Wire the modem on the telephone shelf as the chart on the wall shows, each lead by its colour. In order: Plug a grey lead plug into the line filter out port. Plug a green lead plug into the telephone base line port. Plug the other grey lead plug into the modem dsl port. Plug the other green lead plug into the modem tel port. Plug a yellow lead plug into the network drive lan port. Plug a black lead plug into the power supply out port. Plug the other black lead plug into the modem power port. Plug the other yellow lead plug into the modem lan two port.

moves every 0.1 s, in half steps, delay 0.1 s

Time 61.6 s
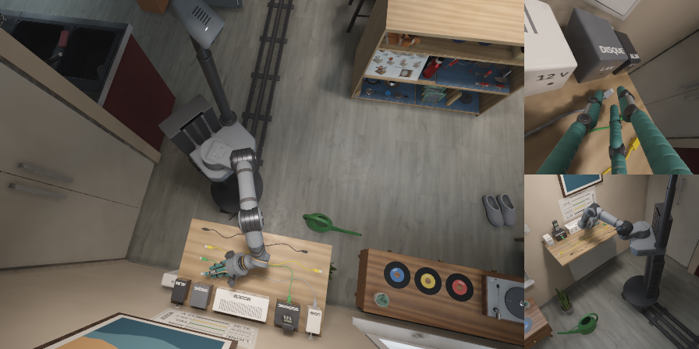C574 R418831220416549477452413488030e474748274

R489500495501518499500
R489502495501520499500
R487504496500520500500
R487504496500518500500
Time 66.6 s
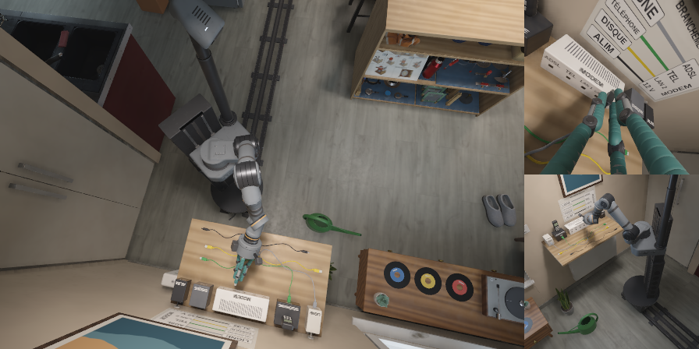C574 R457803216469549419483413454018e474718309

R580562479499482499500
R572564480499486499500
R558564483500490500500
R548560482500490500500
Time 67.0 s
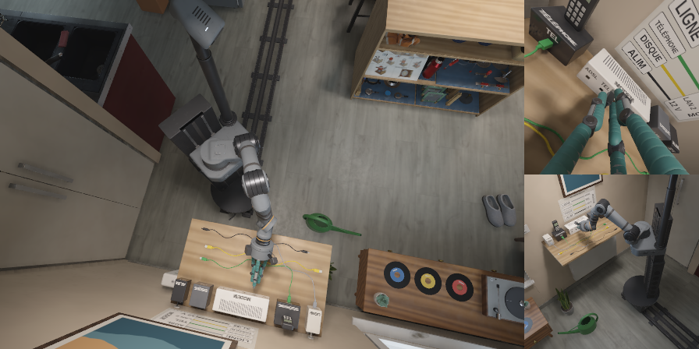C574 R475816212481549415490413452018e481728303

R535550481500492500500
R528544479500494497500
R516532477500496497500
R509522476500496500500
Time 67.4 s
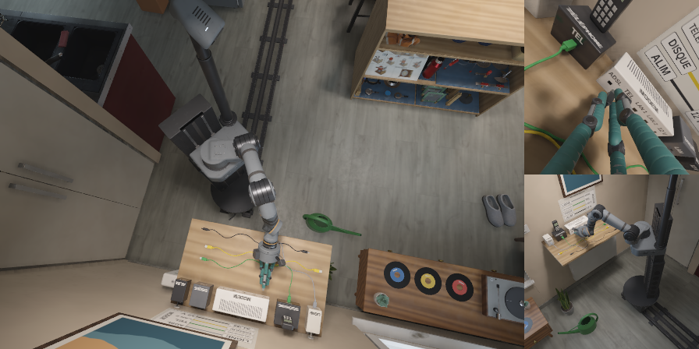C574 R483827208485549414492413451018e485738297

R502514480
R498506487
R500502494
hold
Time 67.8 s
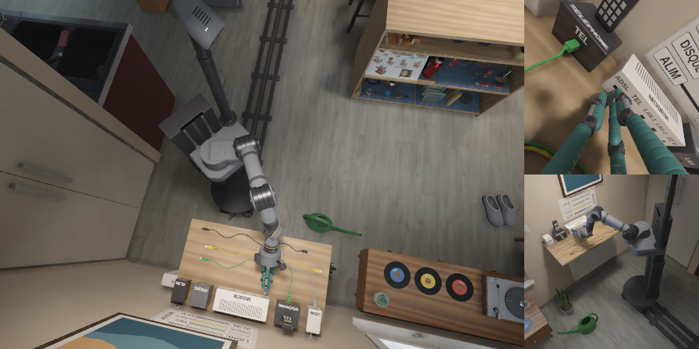C574 R484831204487549414493413451018e485742294

hold
hold
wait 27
R498498496
R500498492
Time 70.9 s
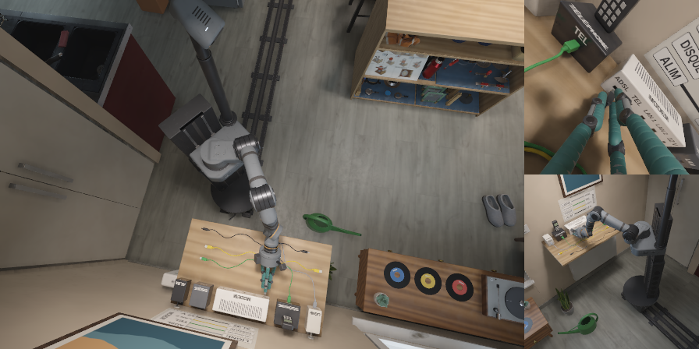C574 R484831204487549414493413451018e485742294

R498498490501500499500
R498500490
R500500492
R498500493
